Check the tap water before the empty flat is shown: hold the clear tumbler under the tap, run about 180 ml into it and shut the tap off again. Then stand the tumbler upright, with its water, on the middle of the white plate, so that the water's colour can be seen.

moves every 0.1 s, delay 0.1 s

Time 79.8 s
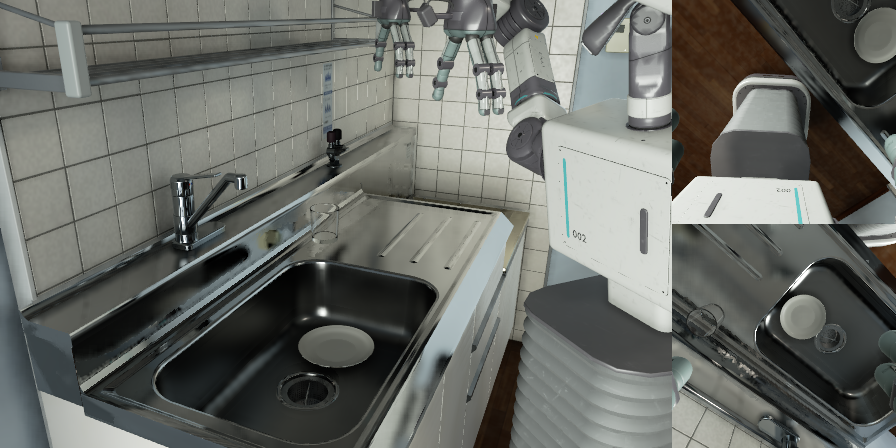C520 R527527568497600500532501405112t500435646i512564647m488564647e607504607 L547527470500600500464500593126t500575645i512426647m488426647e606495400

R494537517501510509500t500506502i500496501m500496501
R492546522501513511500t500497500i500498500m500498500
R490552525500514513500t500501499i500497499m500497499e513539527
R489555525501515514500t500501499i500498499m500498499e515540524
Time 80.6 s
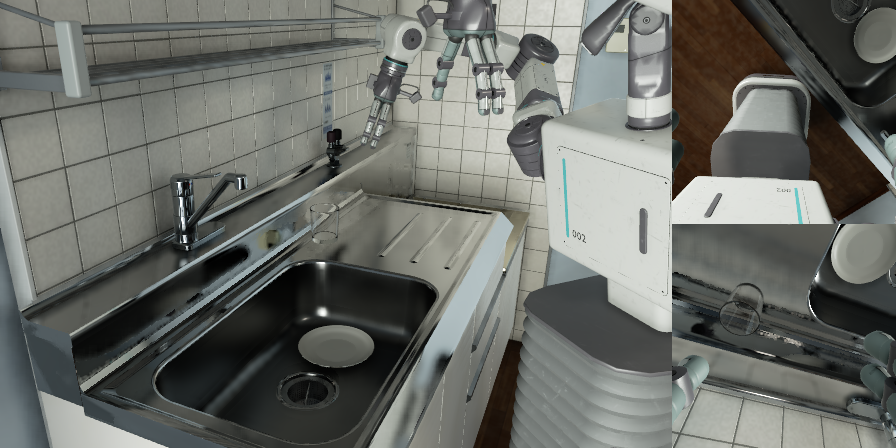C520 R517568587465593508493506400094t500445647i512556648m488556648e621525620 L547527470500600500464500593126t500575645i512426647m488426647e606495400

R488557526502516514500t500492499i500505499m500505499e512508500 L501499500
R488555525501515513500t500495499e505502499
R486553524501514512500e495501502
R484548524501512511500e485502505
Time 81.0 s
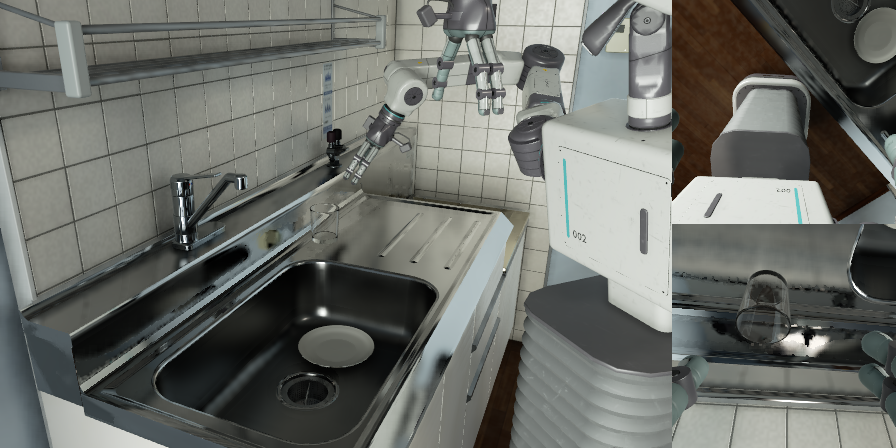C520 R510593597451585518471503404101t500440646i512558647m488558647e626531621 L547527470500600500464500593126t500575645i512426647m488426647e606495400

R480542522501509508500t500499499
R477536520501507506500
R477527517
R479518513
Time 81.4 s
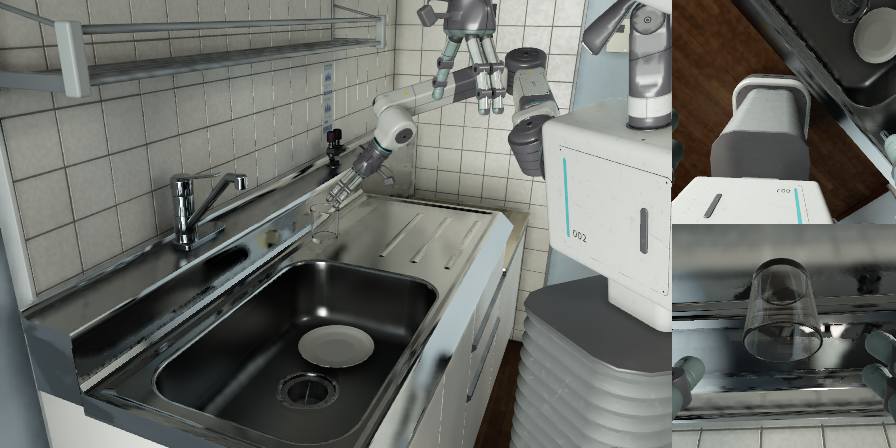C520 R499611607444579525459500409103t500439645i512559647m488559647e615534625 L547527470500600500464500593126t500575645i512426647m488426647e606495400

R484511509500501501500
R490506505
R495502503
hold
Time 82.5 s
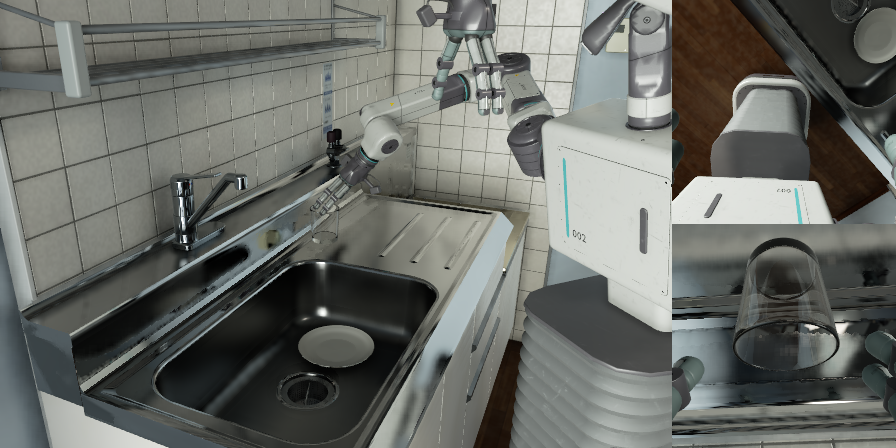C520 R494615610444579525459500409104t500439645i512559647m488559647e610536626 L547527470500600500464500593126t500575645i512426647m488426647e606495400

hold
R500502499t500505500i500497499m500497499
R499507500t500511500i500491499m500491499
R497513500t500512500i500489500m500489500
R496517501t500509500i500488500m500488500
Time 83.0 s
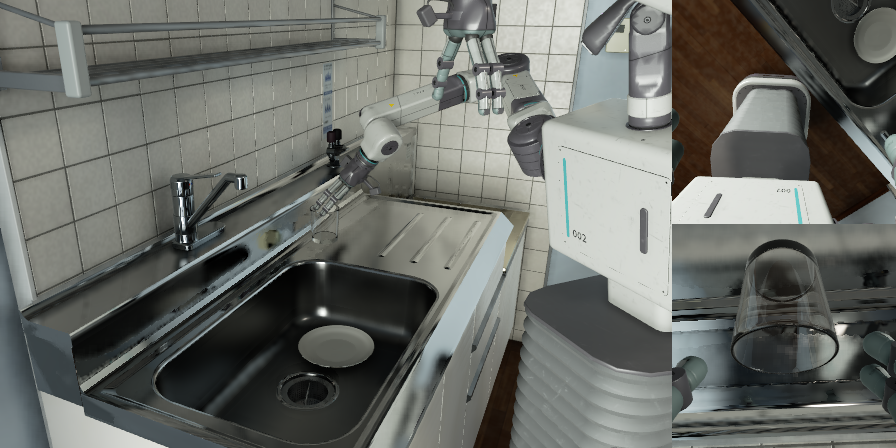C520 R493617610444579525459500409092t500445645i512554646m488554646e608537626 L547527470500600500464500593126t500575645i512426647m488426647e606495400

R495520501t500505500i500494500m500494500
R495520501t500504500i500495500m500495500
R497516500501500500500t500505500i500496500m500496500
R498509500t500501500i500493500m500493500
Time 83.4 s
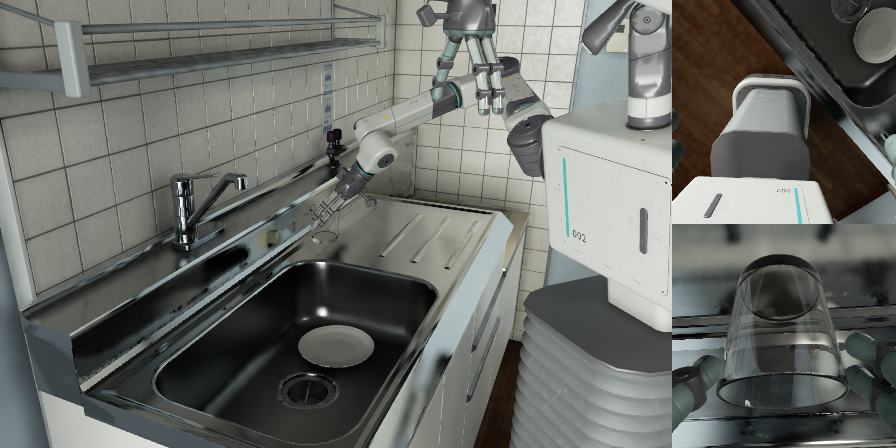C520 R491626610444579525459500409076t500452645i512546646m488546646e603539627 L547527470500600500464500593126t500575645i512426647m488426647e606495400

R500503500t500510500i500487499m500487499
R501500499t500513500i500486499m500485499
Rt500512499i500491499m500490499
Rt500518498i500486499m500485499
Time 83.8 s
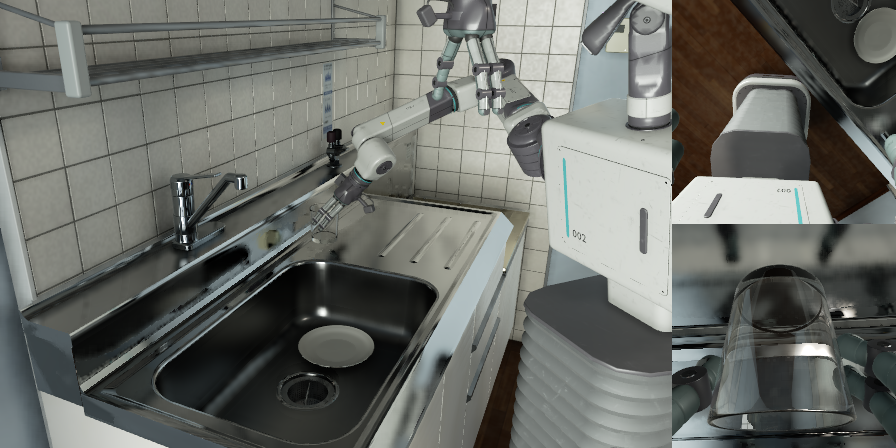C520 R490628610444579526459500409069t500454646i512539646m488541646e602540627 L547527470500600500464500593126t500575645i512426647m488426647e606495400

Rt500527495i500480497m500479497
Rt500528495i500479497m500477497
Rt500529495i500478496m500477496
hold
Rm500477496
hold
R501498499
R501495499
R501490499
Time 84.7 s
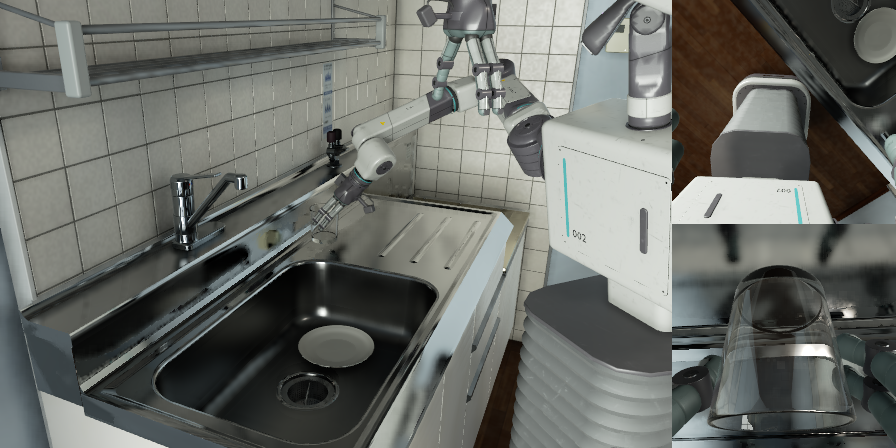C520 R490628610444579526459500409068t500455645i512539646m488540646e602540627 L547527470500600500464500593126t500575645i512426647m488426647e606495400

R500482497
R500476492
R498471485500499500500
R496469478
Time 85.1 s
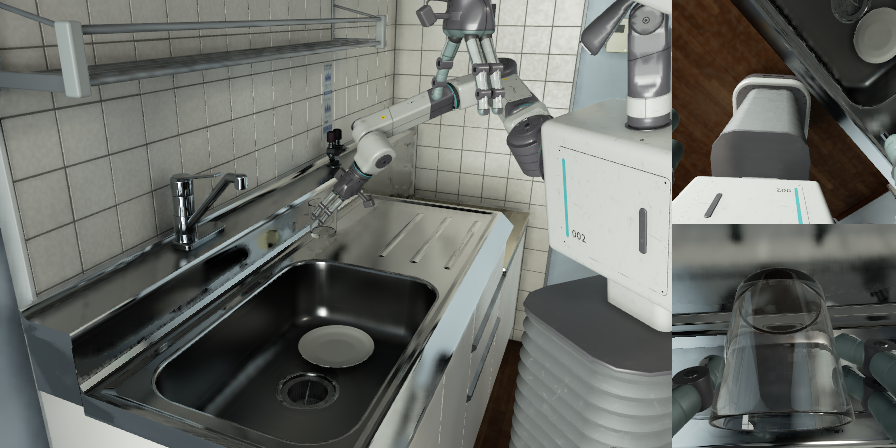C520 R490622608444579526459500409067t500455645i512538646m488540646e604539627 L547527470500600500464500593126t500575645i512426647m488426647e606495400

R492470470500499500500
R490472463
R488474457500498500500e473518502
R487475454e466522501
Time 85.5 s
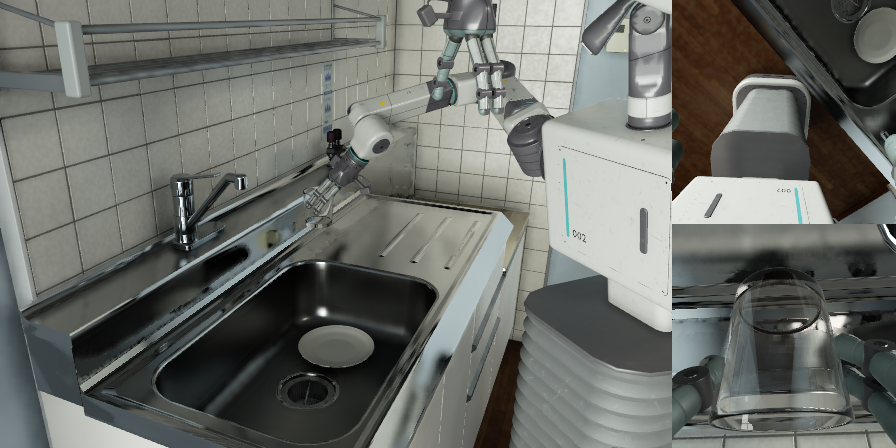C520 R486610595444579525460500408067t500455645i512538646m488540646e597543627 L547527470500600500464500593126t500575645i512426647m488426647e606495400

R487475452500498501500e461524499
R488476454
R488476453500498501500
R487477453500498500500
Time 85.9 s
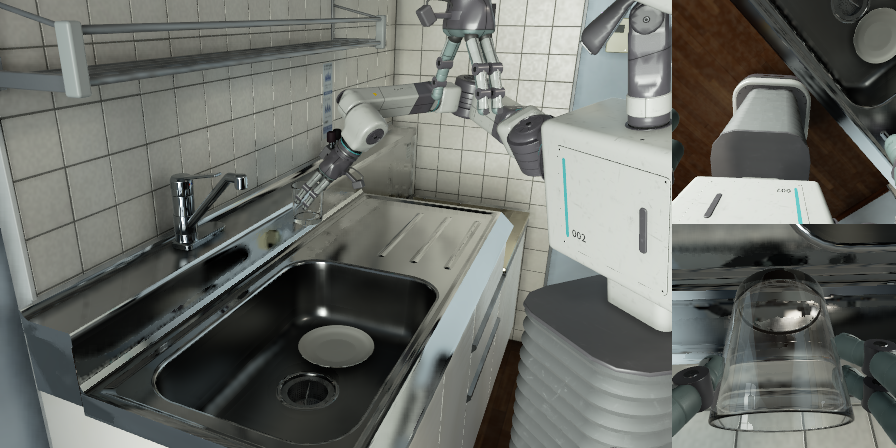C520 R481602578443579523462500408067t500455645i512538646m488540646e585550627 L547527470500600500465500593126t500575645i512426647m488426647e606494400

R485477454
R484479457500499500500
R483482461
R480485464500499501500
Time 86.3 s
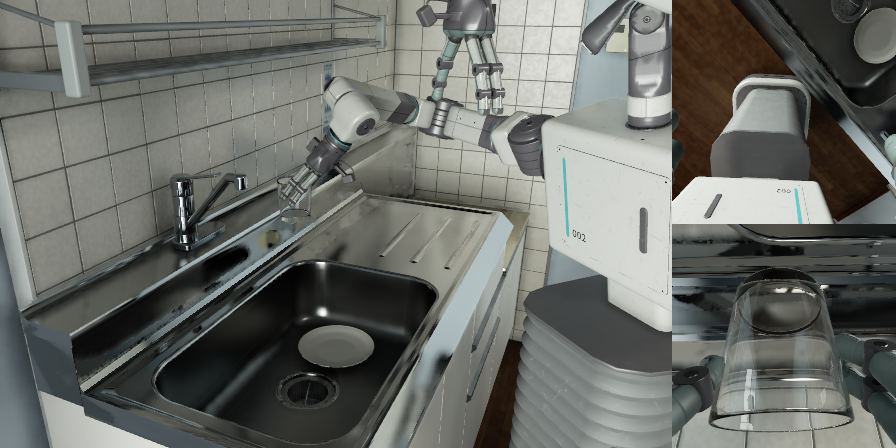C520 R475593558443579522464500407067t500455645i512538646m488540646e564563620 L547527470500600500464500593126t500575645i512426647m488426647e606495400

R477489469
R475491473
R474493476
R474495478
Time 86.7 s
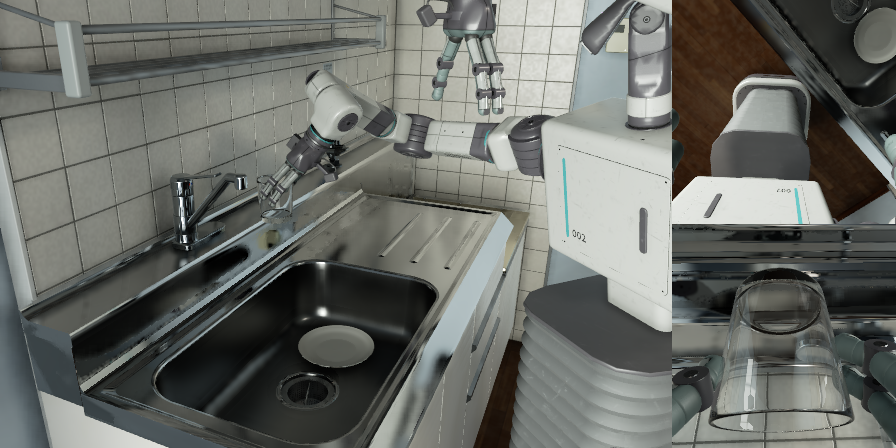C520 R463589543443579522465500406067t500455645i512538646m488540646e545573604 L547527470500600500464500593126t500575645i512426647m488426647e606494400

R478496482
R483495486
R489495490
R494496494
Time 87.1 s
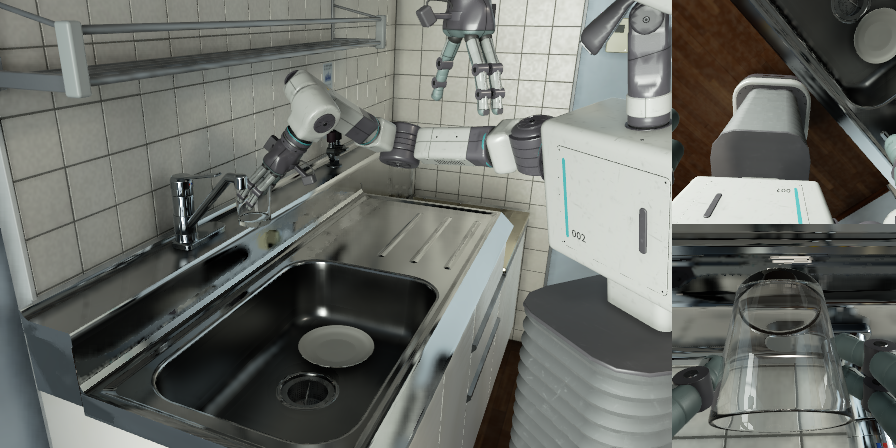C520 R455588537443579522465500406067t500455645i512538646m488540646e539574597 L547527470500600500464500593126t500575645i512426647m488426647e606494400

R498497497
hold
hold
R502498499
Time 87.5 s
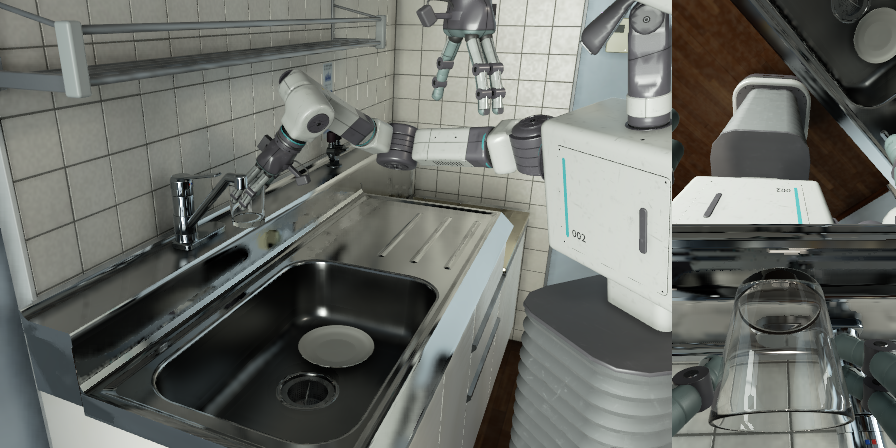C520 R453588535442579522465500406067t500455645i512538646m488540646e538574595 L547527470500600500464500593126t500575645i512426647m488426647e606494400

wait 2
R498497498
R494497496
R489496494e491498489
R485496492e489497486
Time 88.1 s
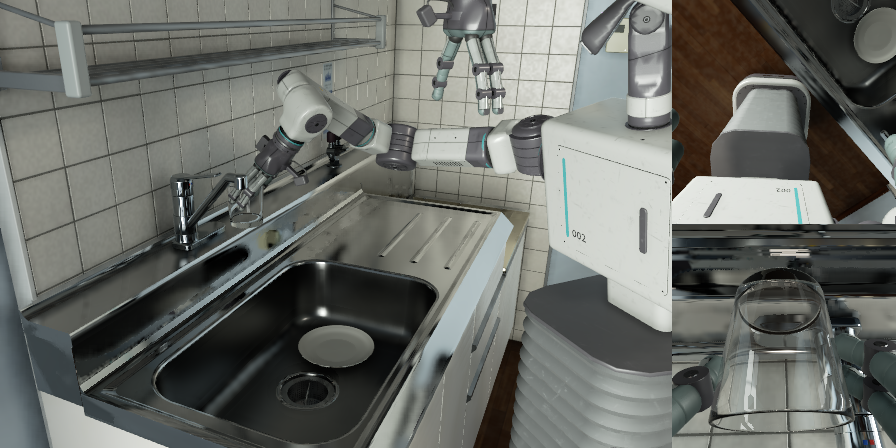C520 R451587534442579522465500406067t500455645i512538646m488540646e536574593 L547527470500600500464500593126t500575645i512426647m488426647e606495400

R485494492
R488493494
R493490497
R497487500
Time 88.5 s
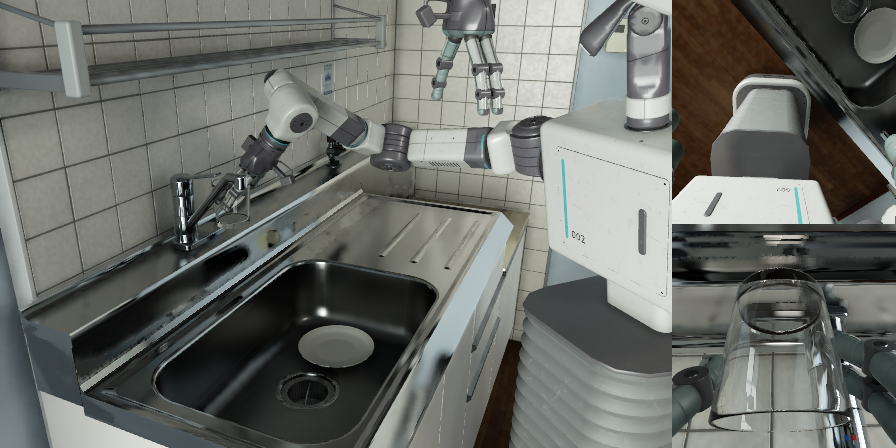C520 R444586532442579522465500406067t500455645i512538646m488540646e533573588 L547527470500600500464500593126t500575645i512426647m488426647e606495400

R498483501
R498483501
R498485501
R499488501
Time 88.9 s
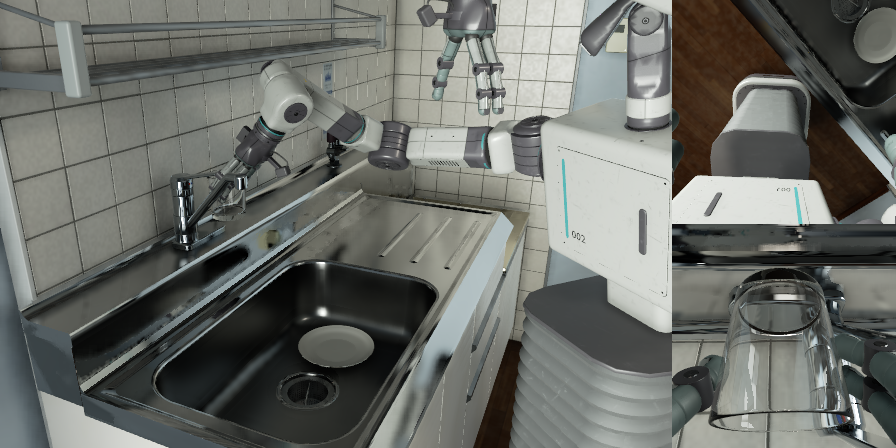C520 R443581532442579522465500406067t500455645i512538646m488540646e532571587 L547527470500600500464500593126t500575645i512426647m488426647e606495400

R502493500
R507498499
R515505497
R522512493
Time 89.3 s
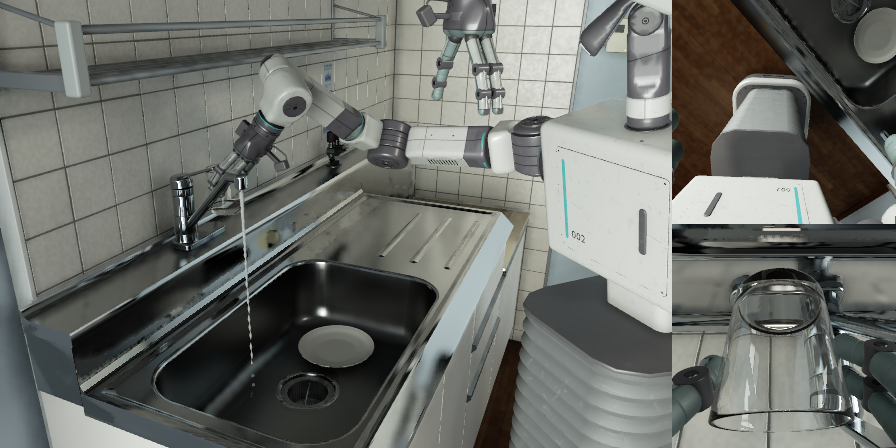C520 R443579532442579522465500406067t500455645i512538646m488540646e532571587 L547527470500600500464500593126t500575645i512426647m488426647e606495400

R528519485
R532522478
R535525472
R535525469
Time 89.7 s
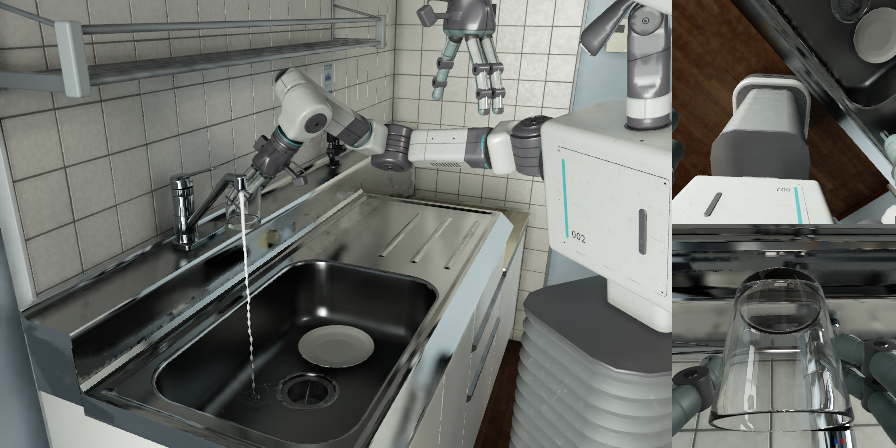C520 R455589526442578522465500406067t500455645i512538646m488540646e534576590 L547527470500600500464500593126t500575645i512426647m488426647e606495400

R532524467
R530522465
R519514464
R511508460
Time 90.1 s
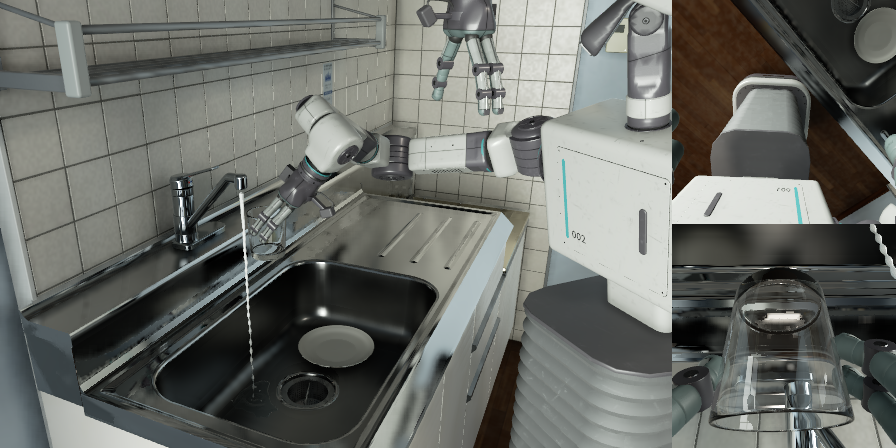C520 R468599512442579521465500406067t500455645i512538646m488540646e532581583 L547527470500600500464500593126t500575645i512426647m488426647e606495400

R498502461
R489499466
R482497474
R479497482
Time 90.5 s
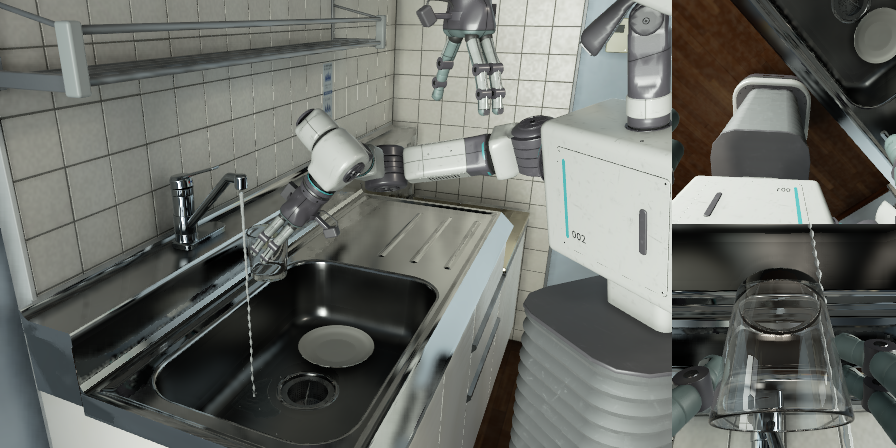C520 R466601497442579522465500406067t500455645i512538646m488540646e526582570 L547527470500600500464500593126t500575645i512426647m488426647e606495400

R482497488
R488497493
R495497496
hold
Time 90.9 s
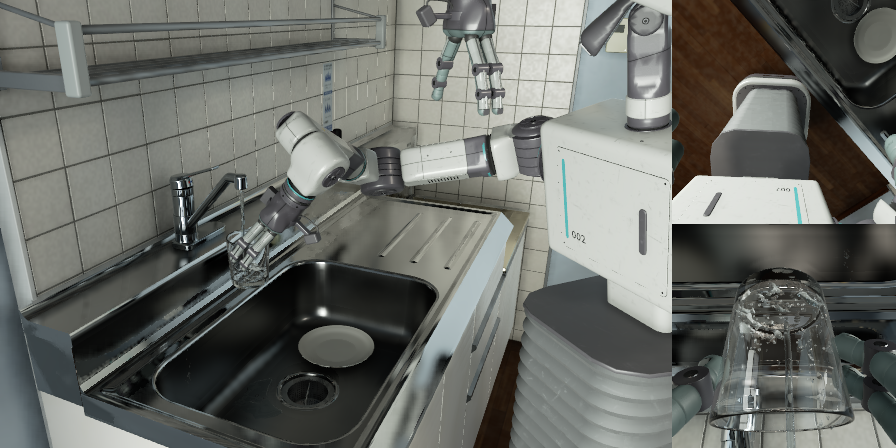C520 R459601493442579522465500406067t500455645i512538646m488540646e525582565 L547527470500600500464500593126t500575645i512426647m488426647e606495401

hold
hold
hold
hold
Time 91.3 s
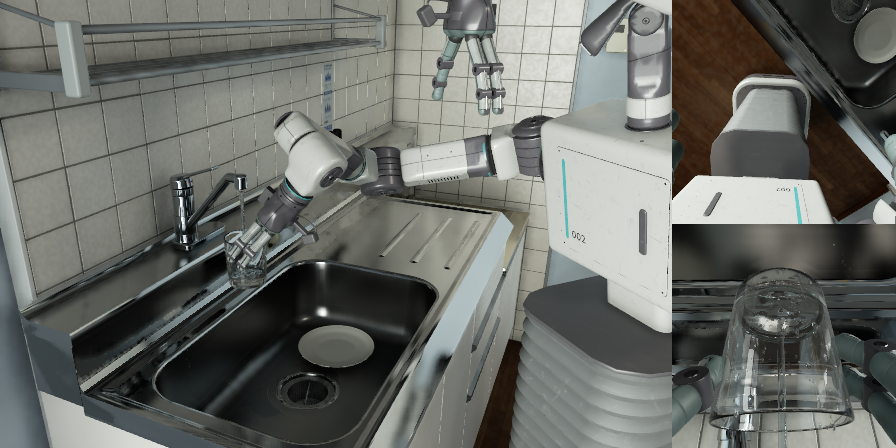C520 R459601492442579521465500406067t500455645i512538646m488540646e525582565 L547527470500600500464500593126t500575645i512426647m488426647e606495400

hold
hold
hold
hold
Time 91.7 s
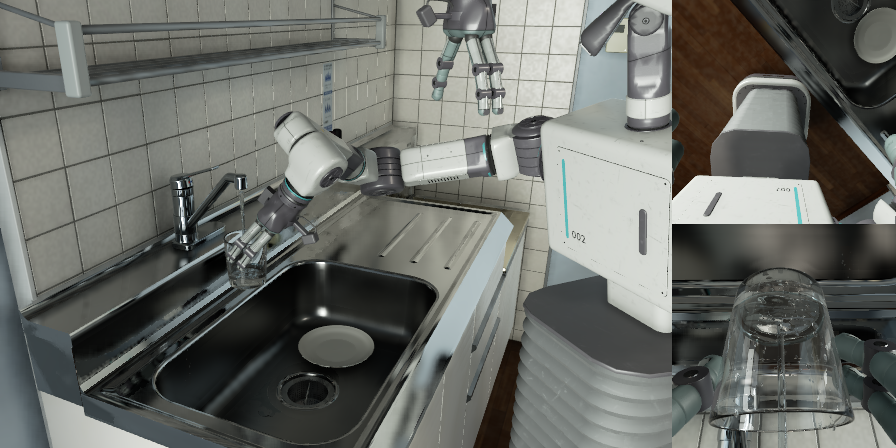C520 R459601492442579521465500406067t500455645i512538646m488540646e525582565 L547527470500600500464500593126t500575645i512426647m488426647e606495400

hold
hold
hold
hold
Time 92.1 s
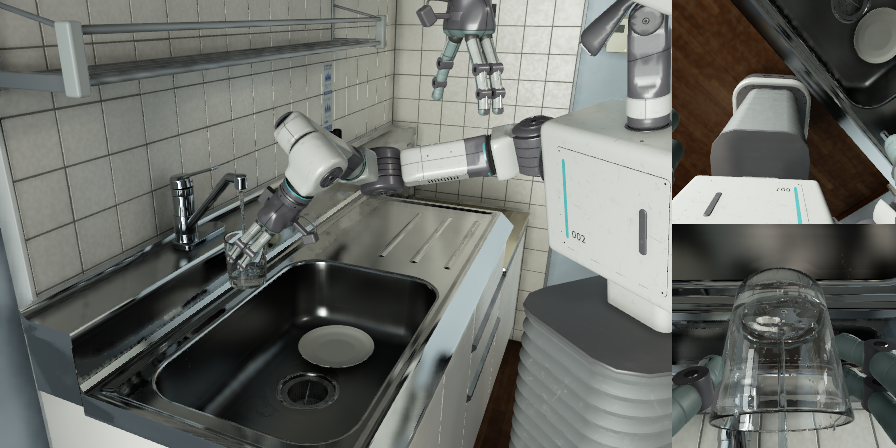C520 R459601492442579521465500406067t500455645i512538646m488540646e525582565 L547527470500600500464500593126t500575645i512426647m488426647e606495400

hold
hold
hold
hold
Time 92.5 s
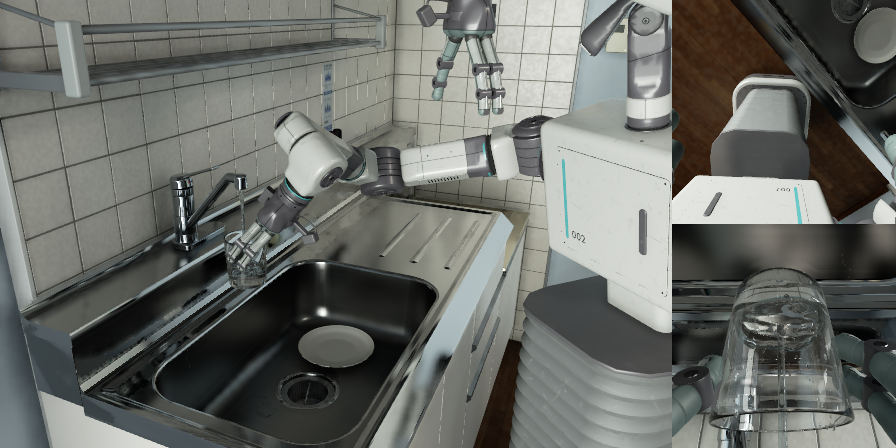C520 R459601492442579521465500406067t500455645i512538646m488540646e525582565 L547527470500600500464500593126t500575645i512426647m488426647e606495400

hold
hold
hold
hold
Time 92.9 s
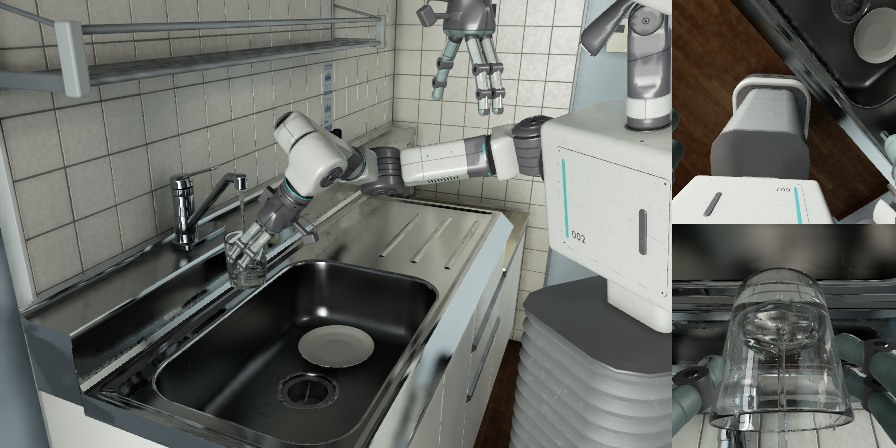C520 R459601492442579521465500406067t500455645i512538646m488540646e525582565 L547527470500600500464500593126t500575645i512426647m488426647e606495400

hold
hold
hold
hold
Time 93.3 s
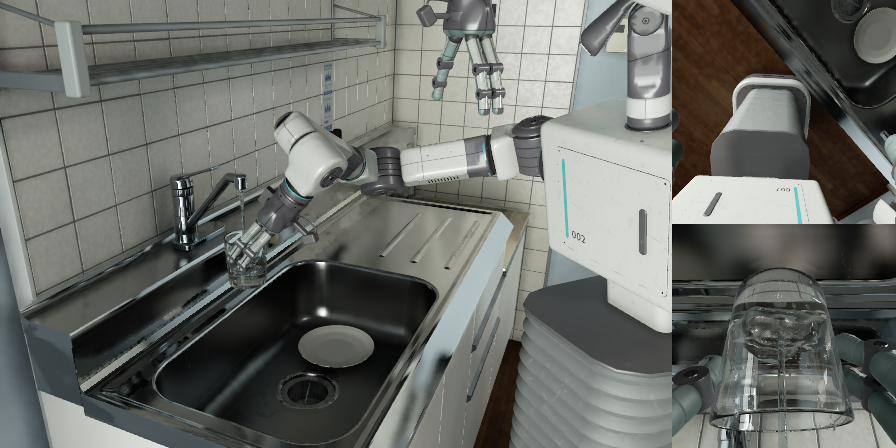C520 R459601492442579521465500406067t500455645i512538646m488540646e525582565 L547527470500600500464500593126t500575645i512426647m488426647e606495400

hold
hold
hold
hold
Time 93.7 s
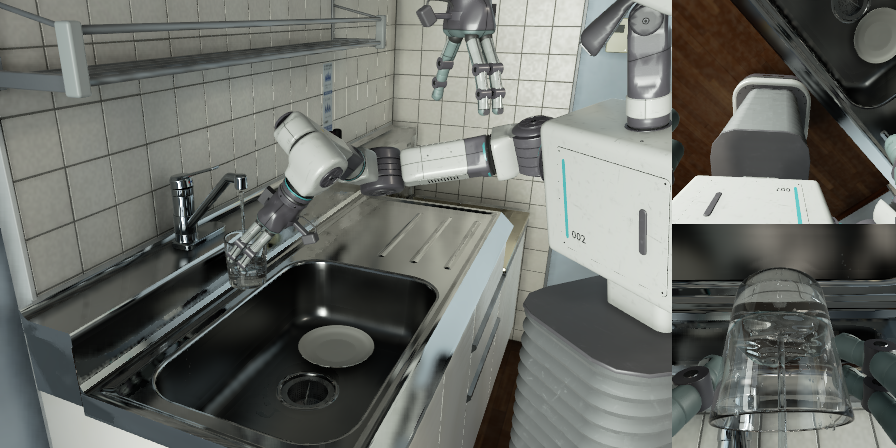C520 R459601492442579521465500406067t500455645i512538646m488540646e525582565 L547527470500600500464500593126t500575645i512426647m488426647e606495400

hold
hold
hold
hold
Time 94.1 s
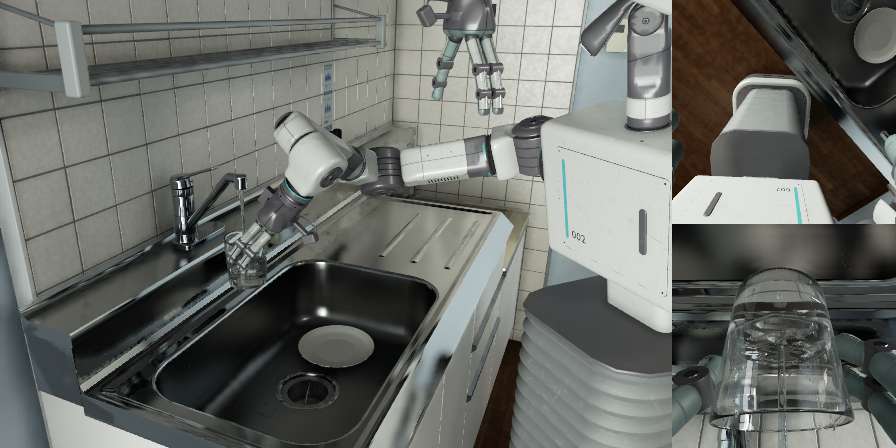C520 R459601492442579521465500406067t500455645i512538646m488540646e525582565 L547527470500600500464500593126t500575645i512426647m488426647e606495400

hold
hold
hold
hold
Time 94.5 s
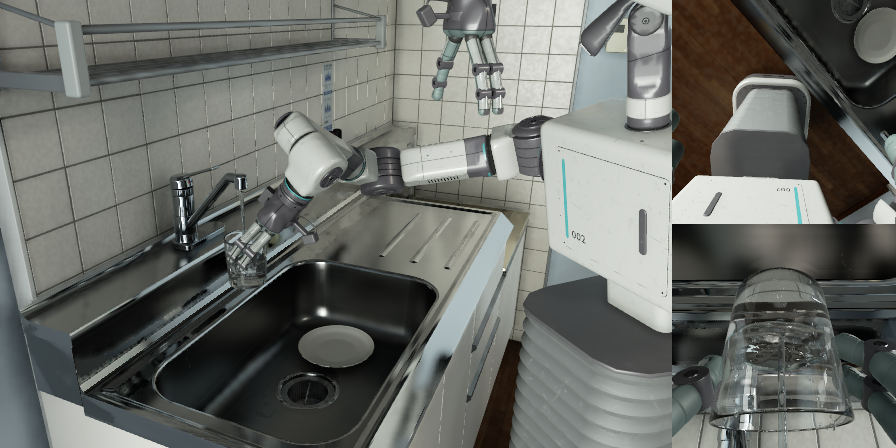C520 R459601492442579521465500406067t500455645i512538646m488540646e525582565 L547527470500600500464500593126t500575645i512426647m488426647e606495400

hold
hold
hold
hold
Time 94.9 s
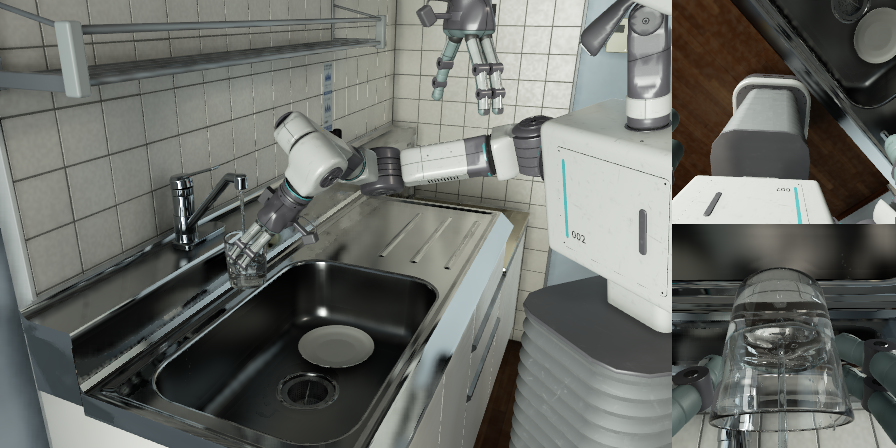C520 R459601492442579521465500406067t500455645i512538646m488540646e525582565 L547527470500600500464500593126t500575645i512426647m488426647e606495400

hold
hold
hold
hold
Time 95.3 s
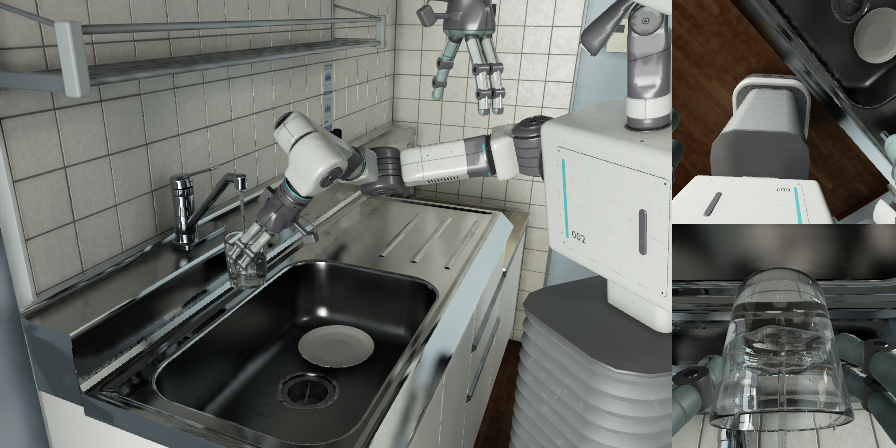C520 R459601492442579521465500406067t500455645i512538646m488540646e525582565 L547527470500600500464500593126t500575645i512426647m488426647e606495400

hold
hold
hold
hold
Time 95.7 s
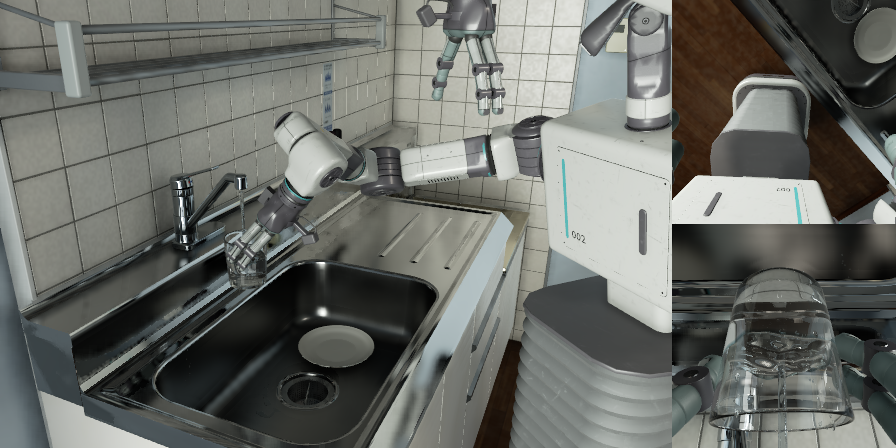C520 R459601492442579521465500406067t500455645i512538646m488540646e525582565 L547527470500600500464500593126t500575645i512426647m488426647e606495400

hold
hold
hold
hold
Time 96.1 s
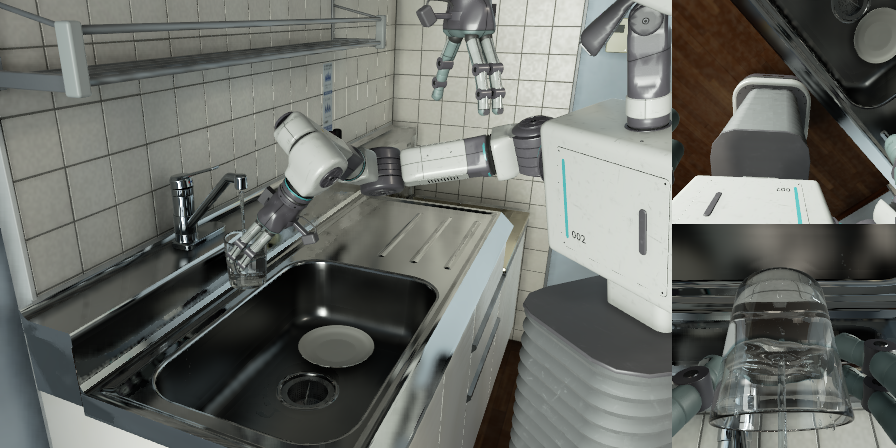C520 R459601492442579521465500406067t500455645i512538646m488540646e525582565 L547527470500600500464500593126t500575645i512426647m488426647e606495400

hold
hold
R503497500
R506497502
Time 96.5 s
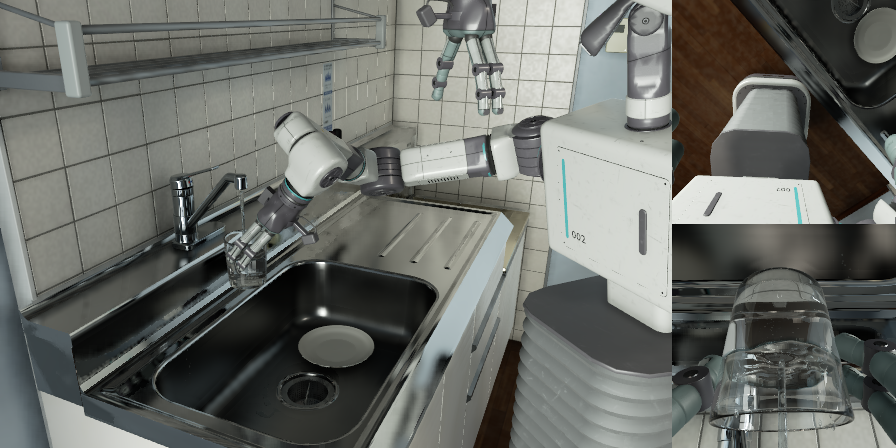C520 R459601492442579521465500406067t500455645i512538646m488540646e525582565 L547527470500600500464500593126t500575645i512426647m488426647e606495400

R512497505e501498506
R517497508
R522496514
R523496520
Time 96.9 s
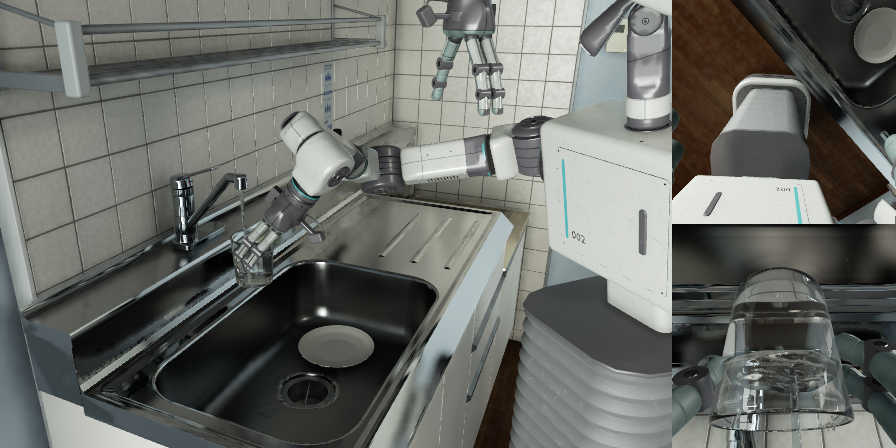C520 R462601495442579522465500406067t500455645i512538646m488540646e526581568 L547527470500600500464500593126t500575645i512426647m488426647e606495400

R519495528
R513493534
R504486534
R498478532
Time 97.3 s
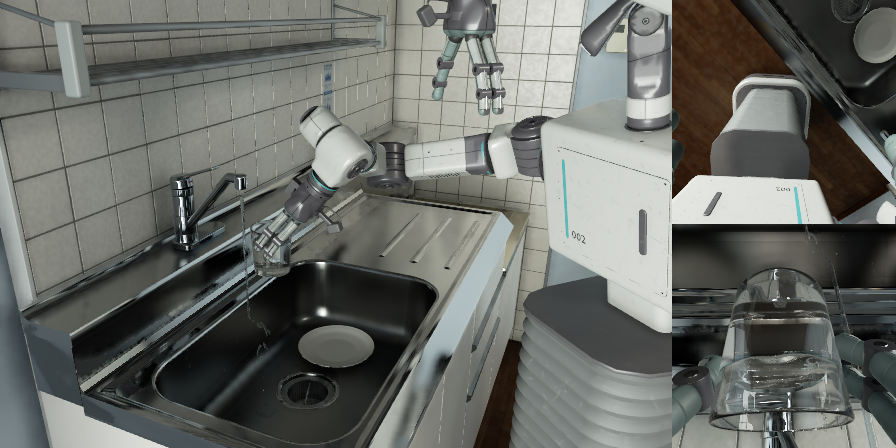C520 R470600508442579521465500406067t500455645i512538646m488540646e531581583 L547527470500600500464500593126t500575645i512426647m488426647e606495400

R492467525
R488459520
R486454517
R486455516
